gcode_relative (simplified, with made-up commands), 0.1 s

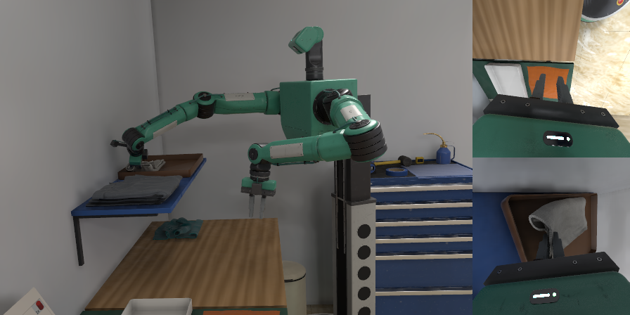R 781 -271 404, -9 -75 -66, -22 -63 74, 8. L 435 314 301, 13 0 -99, -86 50 -11, 24. Base. Camera 868 1653 753, -26 -95 -18, -96 28 -5

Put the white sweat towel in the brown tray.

T1 G91 G1 X-0.1 Y0.6 Z-0.1 A0.0 B0.0 C0.0 S28.5
